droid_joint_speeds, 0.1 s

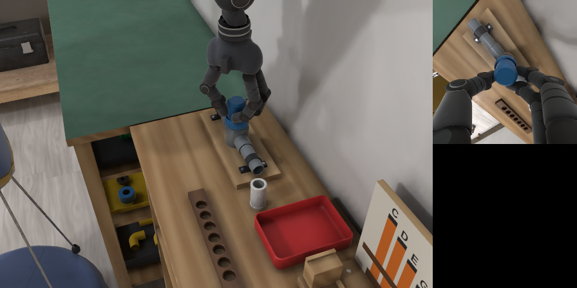R joints -32 142 23 129 -46 20 -139, 594 -321 889, 0 1 -100, 53 -85 -1, 22, tips 0 -25 176, 15 29 178, -15 10 173. Torso joints 534. Camera 152 -949 1466, 40 64 -66, 83 -55 -3

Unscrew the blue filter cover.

[-0.10, -0.20, 0.23, -0.03, -0.28, -0.02, -1.08, 0.96, 0.000, 0.000, 0.000, 0.000, 0.000, 0.000, 0.000, 0.000, 0.000, -0.005]
